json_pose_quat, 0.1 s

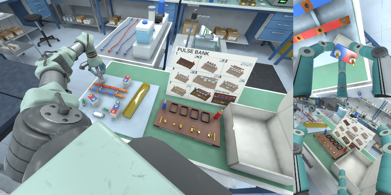R 279 -274 332, 52 84 -12, 84 -53 -11, 142, tips 0 -82 147, 71 41 147, -71 41 147. L 391 710 68, 0 0 -100, -54 84 0, 37, tips 0 26 146, 22 -12 146, -24 -14 146. Base. Head 39 51. Camera 83 49 630, 49 39 -78, 62 -78 0
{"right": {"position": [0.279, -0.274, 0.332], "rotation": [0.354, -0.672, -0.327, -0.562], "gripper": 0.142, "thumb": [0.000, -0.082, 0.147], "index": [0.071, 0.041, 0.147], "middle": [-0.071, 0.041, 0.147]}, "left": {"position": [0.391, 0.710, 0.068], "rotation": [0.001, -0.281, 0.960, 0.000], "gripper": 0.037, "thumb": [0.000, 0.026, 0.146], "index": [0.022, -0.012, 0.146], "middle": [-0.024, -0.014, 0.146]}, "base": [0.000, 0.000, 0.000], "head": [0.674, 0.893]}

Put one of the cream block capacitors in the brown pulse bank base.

{"right": {"position": [0.279, -0.275, 0.332]}, "left": {"position": [0.395, 0.694, 0.098], "rotation": [0.000, -0.272, 0.962, 0.000], "gripper": 0.022, "thumb": [0.000, 0.014, 0.141], "index": [0.008, -0.005, 0.140], "middle": [-0.007, -0.004, 0.139]}}
